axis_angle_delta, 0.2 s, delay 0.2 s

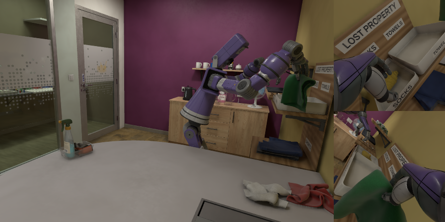R 499 -359 576, 35 17 -92, 50 80 34, 6, tips 22 38 124, 20 62 126, 4 57 125, -13 54 122. L 498 151 501, 15 -9 -98, -83 52 -18, 46, tips 15 -16 124, 21 -78 125, 4 -77 126, -13 -78 121. Base. Camera 10 -1655 617, -20 95 -22, 98 22 4

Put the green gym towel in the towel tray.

right position: -0.1 -0.1 0.0; rotation: 0.42 -0.83 0.37 0.2; gripper: 0.0; thumb: -0.5 1.6 -0.6; index: 0.0 -1.4 -0.5; middle: 0.0 -0.4 -0.2; ring: 0.1 0.0 0.0
left position: -0.1 -0.1 0.0; rotation: 0.99 -0.16 0.01 0.1; gripper: 4.7; thumb: 0.0 0.0 0.0; index: 0.0 0.1 0.0; middle: 0.0 0.0 0.0; ring: 0.0 0.1 0.0
base: 0.3 0.2 1.2
